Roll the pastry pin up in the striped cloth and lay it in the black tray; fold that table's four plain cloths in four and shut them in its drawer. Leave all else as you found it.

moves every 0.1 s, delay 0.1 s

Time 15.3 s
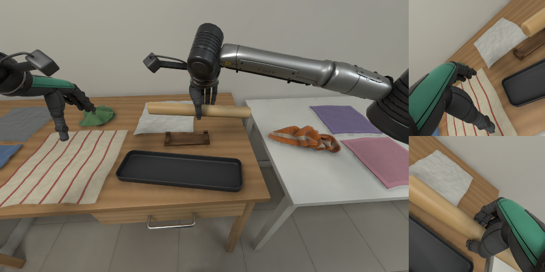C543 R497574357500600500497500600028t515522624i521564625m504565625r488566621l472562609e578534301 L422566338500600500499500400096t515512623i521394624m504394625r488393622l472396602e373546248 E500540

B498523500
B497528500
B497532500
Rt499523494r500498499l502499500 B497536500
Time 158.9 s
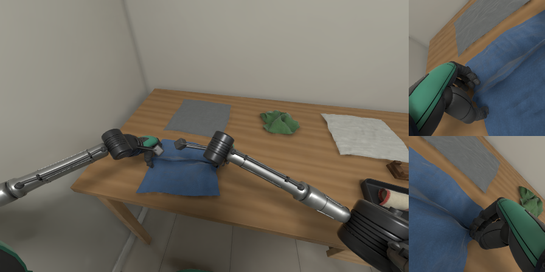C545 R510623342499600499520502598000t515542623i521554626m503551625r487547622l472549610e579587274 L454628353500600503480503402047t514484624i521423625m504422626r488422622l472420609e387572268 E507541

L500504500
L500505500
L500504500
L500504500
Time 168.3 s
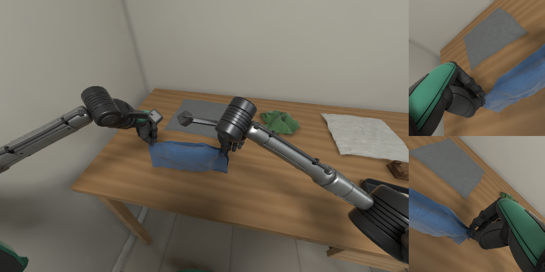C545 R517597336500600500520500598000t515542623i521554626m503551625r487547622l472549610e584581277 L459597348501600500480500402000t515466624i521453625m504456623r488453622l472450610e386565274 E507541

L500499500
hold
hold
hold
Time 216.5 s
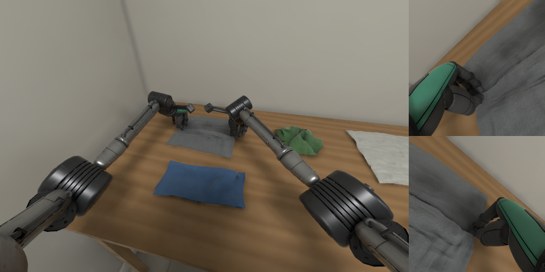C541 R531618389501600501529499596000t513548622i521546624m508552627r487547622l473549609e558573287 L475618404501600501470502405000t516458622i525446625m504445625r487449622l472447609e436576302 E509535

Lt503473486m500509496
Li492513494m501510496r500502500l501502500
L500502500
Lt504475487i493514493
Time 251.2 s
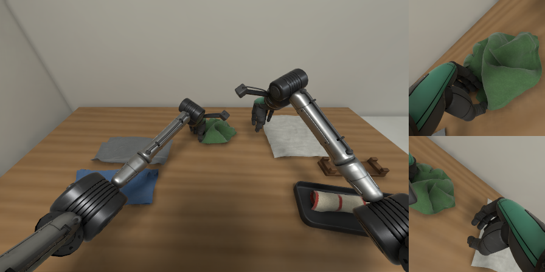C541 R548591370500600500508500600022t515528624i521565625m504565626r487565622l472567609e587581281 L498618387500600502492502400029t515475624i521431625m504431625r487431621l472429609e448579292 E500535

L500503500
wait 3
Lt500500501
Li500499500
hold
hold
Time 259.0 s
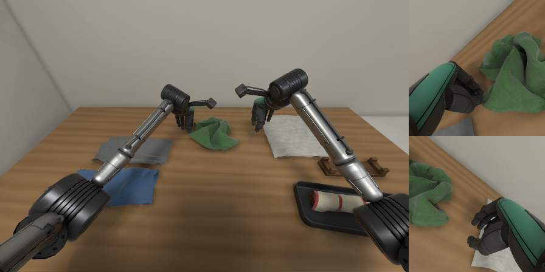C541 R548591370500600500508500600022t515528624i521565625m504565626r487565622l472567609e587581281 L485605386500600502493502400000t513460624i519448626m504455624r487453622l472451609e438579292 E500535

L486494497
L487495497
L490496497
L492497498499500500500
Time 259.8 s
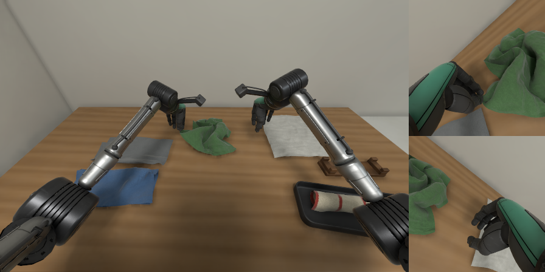C541 R548591370500600500508500600022t515528624i521565625m504565626r487565622l472567609e587581281 L479603384500600501492501400000t513460624i519448626m504455624r487453622l472451609e433580291 E500535

hold
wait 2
R496502500t500496500i500504500m500504500r500504500l500505500
R492505499
R488509499t500497500
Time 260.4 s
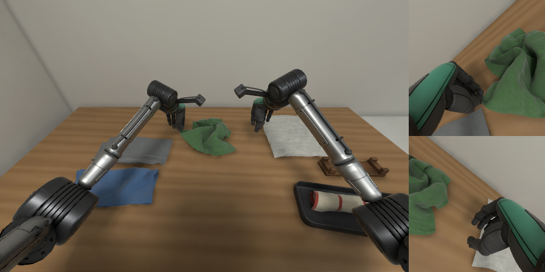C541 R546592370500600500508500600027t515526624i521568625m504568626r487568622l472571609e586581281 L479602384500600501492501400000t513460624i519448626m504455624r487453622l472451609e433580291 E500535

R485512499
R481516499501500500500
R477519498
R476521498
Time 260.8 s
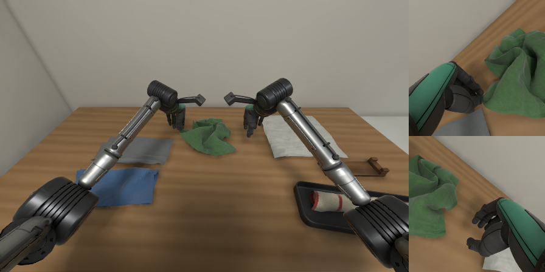C541 R539599369500600500508500600029t515525624i521569625m504569626r487569622l472572609e582584281 L479602384500600501492501400000t513460624i519448626m504455624r487453622l472451609e433580291 E500535

R478521498
R481519499
R486517500
R490514500
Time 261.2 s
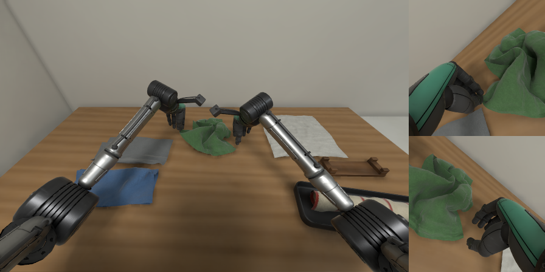C541 R531607369500600500508500600029t515525624i521569625m504569626r487569622l472572609e578587280 L479602384500600501492501400000t513460624i519448626m504455624r487453622l472451609e434580291 E500535

R494510500
R497505500
hold
hold
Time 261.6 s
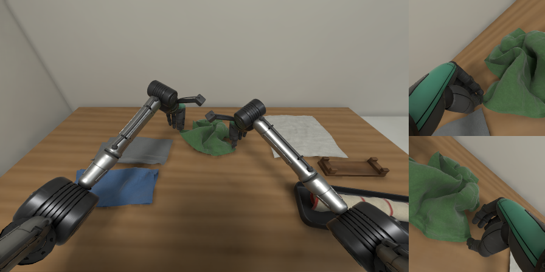C541 R529610369500600500508500600029t515525624i521569625m504569626r487569622l472572609e577588280 L479602384500600501492501400000t513460624i519448626m504455624r487453622l472451609e433580291 E500535

R498506502
R496512503
R496516502
R498515501
R499510500
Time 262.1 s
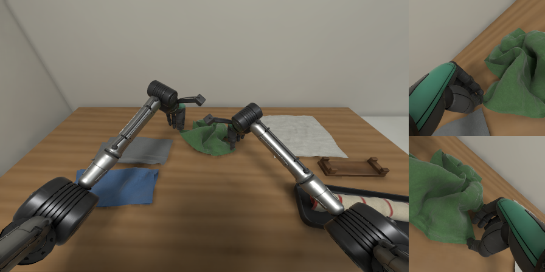C541 R528615370500600500508500600029t515525624i521569625m504569626r487569622l472572609e575589279 L479602384500600501492501400000t513460624i519448626m504455624r487453622l472451609e434580291 E500535

hold
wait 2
R500500500
R501501500
R501502500
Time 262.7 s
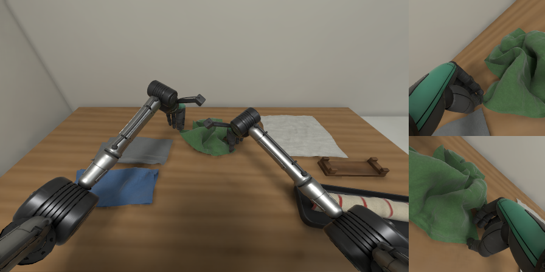C541 R528617370500600500508500600029t515525624i521569625m504569626r487569622l472572609e575590279 L479602384500600501492501400000t513460624i519448626m504455624r487453622l472451609e433580291 E500535

R500502500
R500502500
R500503500
R500503500
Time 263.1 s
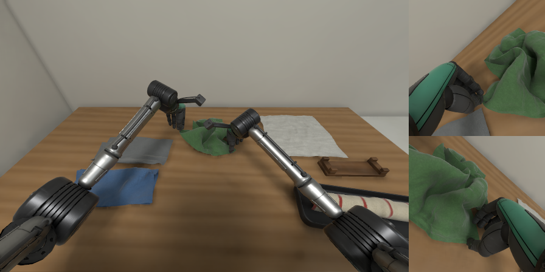C541 R528618370500600500508500600029t515525624i521569625m504569626r487569622l472572609e575590278 L479602384500600501492501400000t513460624i519448626m504455624r487453622l472451609e433580291 E500535

hold
R500503500
hold
hold
R500502499
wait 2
Rt500503500i500498500m500496499r500497500l500497500
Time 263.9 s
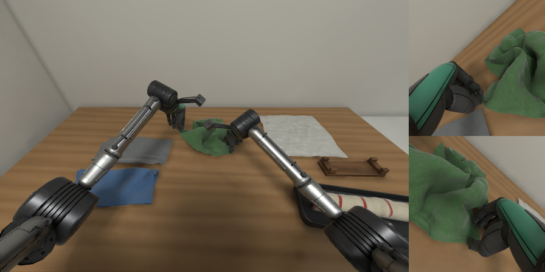C541 R528618371500600500508500600029t515525624i521569625m504569626r487569622l472572609e575590279 L479602384500600501492501400000t513460624i519448626m504455624r487453622l472451609e433580291 E500535

Rt500505500i500496500m500494499r500494500l500495500
Ri500496500m500495500l500495500
Rt500505500i500495500m500496500r500494500l501494500
Rt501504500i500495500m500496500r500494500l501494500
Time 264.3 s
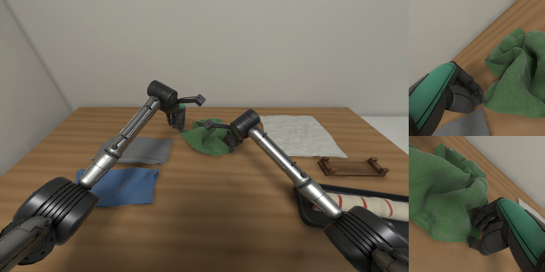C541 R528618371500600500508500600020t514529624i521565625m504563625r487563622l472566609e575590279 L479602384500600501492501400000t513460624i519448626m504455624r487453622l472451609e434580291 E500535

R501503500t501504500i500495500m500495500r500494500l500495500
Rt500505500i500495500m500495500r500494500l500495500
Rt500505500i500495500m500495500r500494500l500495500
Rt500505500i500495500m500495500r500494500l500495500
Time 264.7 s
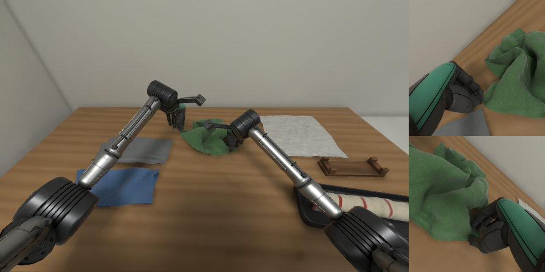C541 R528618371500600500508500600010t515533625i521559626m504557625r487555622l472559609e575590279 L479602384500600501492501400000t513460624i519448626m504455624r487453622l472451609e434580291 E500535

R500502501t500505500i500495500m500495500r500494500l500495500
Rt500506500i500494500m500495500r500494500l500495500
R500503500t500506500i500494500m500495500l500494500
Rt500506500i500494499m500495500l500495500
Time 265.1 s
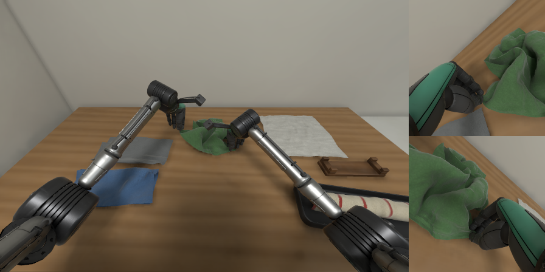C541 R528618371500600500508500600000t514538625i521553626m504551626r487548622l472552610e575590279 L479602384500600501492501400000t513460624i519448626m504455624r487453622l472451609e433580291 E500535

Rt501507499i500494498
Rt501508498i499494498m500497499
R501503500t502517494i498489496m501495497
Rt503525490i498485494m501493496
R500502500t503527488i498484493m501492495
hold
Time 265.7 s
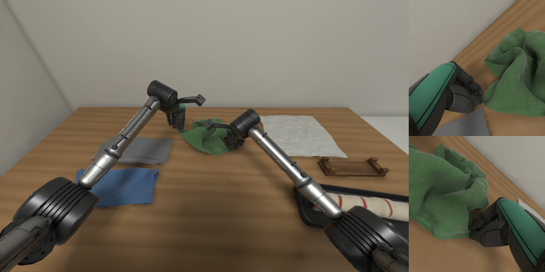C541 R528618371500600501508500600000t515539625i522552626m504550626r487547622l472549609e575590279 L479602384500600501492501400000t513460624i519448626m504455624r487453622l472451609e434580291 E500535

Rm501492496
hold
hold
R501503500
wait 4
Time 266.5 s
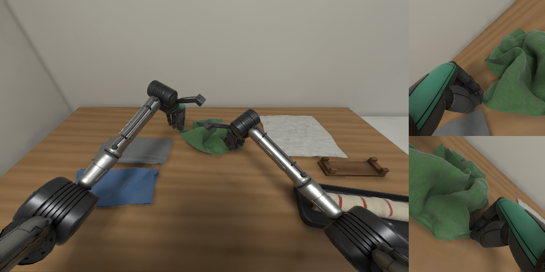C541 R528618371500600501508499600000t513540625i517553626m503550626r487547622l472549609e575590279 L479602384500600501492501400000t513460624i519448626m504455624r487453622l472451609e434580291 E500535

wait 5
R500500500
R500499500
R501496500
R501493500
R500490500
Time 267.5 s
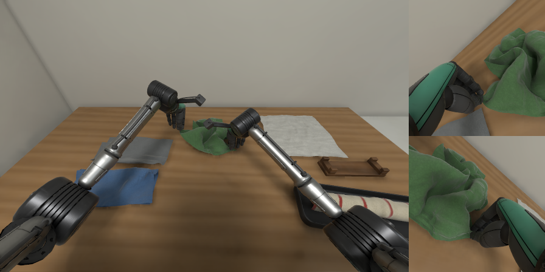C541 R528616370500600500508500600000t513540625i517552626m503550626r487547622l472549609e575589279 L479602384500600501492501400000t513460624i519448626m504455624r487453622l472451609e433580291 E500535

R500489500
R502488501
R503487502
R503486503
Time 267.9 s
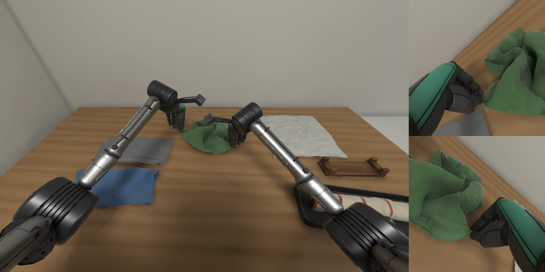C541 R529612371500600500508500600000t513540625i517552626m503550626r487547622l472549609e575588280 L479602384500600501492501400000t513460624i519448626m504455624r487453622l472451609e433580291 E500535

R503486503
R504487503
R504488503
R503490503
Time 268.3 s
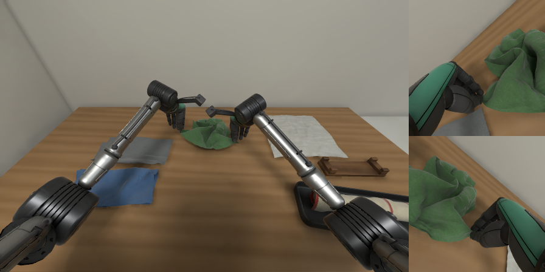C541 R530606372500600500508500600000t513540625i517552626m503550626r487547622l472549609e575586282 L479602384500600501492501400000t513460624i519448626m504455624r487453622l472451609e433580291 E500535

R502492502
R502495501
R502496501
hold
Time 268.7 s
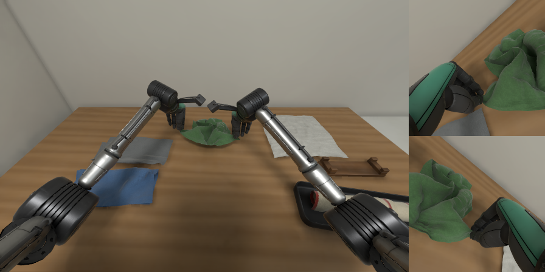C541 R531604373500600500508500600000t513540625i517552626m503550626r487547622l472549609e575585283 L479602384500600501492501400000t513460624i519448626m504455624r487453622l472451609e433580291 E500535

hold
hold
R500496500 L501497499
R501493501 L501494499
R502489502 L502489500
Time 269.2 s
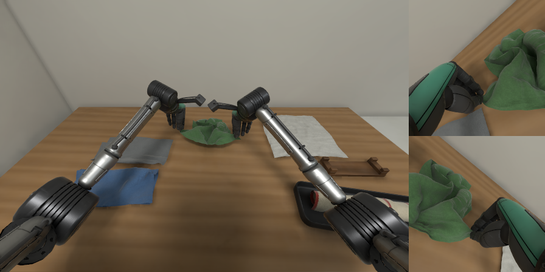C541 R531603373500600500508500600000t513540625i517552626m503550626r487547622l472549609e575584283 L479602384500600501492501400000t513460624i519448626m504455624r487453622l472451609e434580291 E500535

R504487502 L502487500
R505483503 L503483499
R505479504 L503480499
R505475505 L504477500
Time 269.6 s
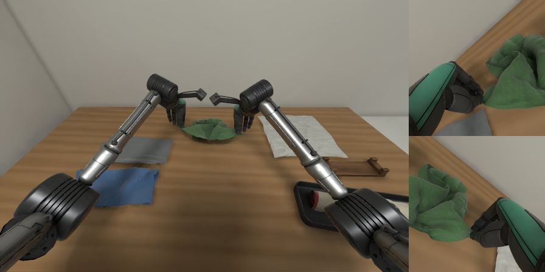C541 R533597375500600500508500600000t513540625i517552626m503550626r487547622l472549609e576582286 L480596384500600501492501400000t513460624i519448626m504455624r487453622l472451609e434577293 E500535

R506475505 L504476500
R507474505 L503474499e498485508
R506474504 L503475499e494482509
R505473503 L503475499e497484508
